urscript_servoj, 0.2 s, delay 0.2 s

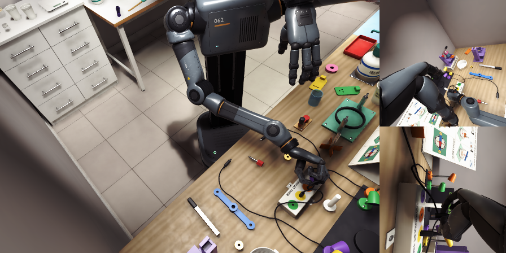R joints 36 -1 -44 65 -28 -23 -2, 699 138 84, 85 -9 -52, 26 93 27, 0, tips 16 36 107, 25 57 108, 6 45 64, -14 42 56. L joints 104 60 -56 95 -97 98 -123, 510 47 461, 0 0 -100, -100 0 0, 96, tips 17 13 122, 29 -106 123, 6 -107 125, -18 -107 121. Torso joints 635. Base. Camera 996 -217 911, -60 -2 -80, 11 99 -12
servoj([0.6235, -0.0251, -0.7631, 1.1289, -0.4936, -0.4081, -0.0374]) # right
rq_move(255) # right
set_thumb([0.016, 0.036, 0.107]) # right
set_index([0.025, 0.057, 0.108]) # right
set_middle([0.006, 0.045, 0.064]) # right
set_ring([-0.014, 0.042, 0.056]) # right
servoj([1.8180, 1.0462, -0.9712, 1.6588, -1.6912, 1.7176, -2.1454]) # left
rq_move(0) # left
set_thumb([0.017, 0.013, 0.122]) # left
set_index([0.029, -0.106, 0.123]) # left
set_middle([0.006, -0.107, 0.125]) # left
set_ring([-0.018, -0.107, 0.121]) # left
set_torso([0.635])
set_base([0.000, 0.000, 0.0000])

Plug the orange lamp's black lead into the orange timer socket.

servoj([0.6332, -0.0130, -0.7677, 1.1256, -0.4557, -0.4012, 0.0531]) # right
set_thumb([0.019, 0.045, 0.103]) # right
set_index([0.024, 0.048, 0.104]) # right
set_ring([-0.013, 0.043, 0.056]) # right
servoj([1.8168, 1.0477, -0.9709, 1.6608, -1.6911, 1.7169, -2.1448]) # left
set_base([0.000, 0.000, 0.0002])
